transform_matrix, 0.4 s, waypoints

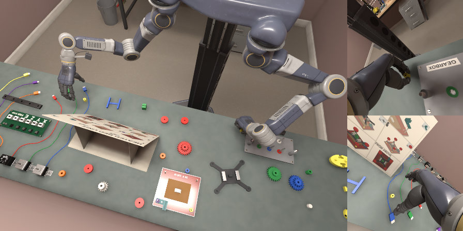R 468 -500 114, 0 0 -100, 96 29 0, 96, tips 15 -12 123, 21 106 124, 4 106 125, -13 107 122, -28 104 102. L 195 331 43, 0 0 -100, 85 53 0, 8, tips 15 -34 124, 24 -55 126, 6 -58 125, -10 -40 63, -21 -39 57. Base. Camera 726 193 921, -42 -21 -88, -50 86 3
right matrix: -0.286 0.958 0.001 0.468 0.958 0.286 0.004 -0.500 0.003 0.002 -1.000 0.114; gripper: 0.096; thumb: 0.015 -0.012 0.123; index: 0.021 0.106 0.124; middle: 0.004 0.106 0.125; ring: -0.013 0.107 0.122; little: -0.028 0.104 0.102
left matrix: -0.533 0.846 0.004 0.195 0.846 0.533 -0.001 0.331 -0.003 0.003 -1.000 0.043; gripper: 0.008; thumb: 0.015 -0.034 0.124; index: 0.024 -0.055 0.126; middle: 0.006 -0.058 0.125; ring: -0.010 -0.040 0.063; little: -0.021 -0.039 0.057
base: 0.000 0.000 0.000

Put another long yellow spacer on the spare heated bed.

right matrix: -0.286 0.958 0.001 0.468 0.958 0.286 0.004 -0.501 0.004 0.002 -1.000 0.114
left matrix: -0.660 0.752 -0.001 0.242 0.752 0.660 -0.005 0.318 -0.003 -0.004 -1.000 0.101; gripper: 0.000; thumb: 0.016 -0.044 0.121; index: 0.023 -0.049 0.124; middle: 0.006 -0.052 0.123; ring: -0.010 -0.040 0.059; little: -0.021 -0.040 0.055
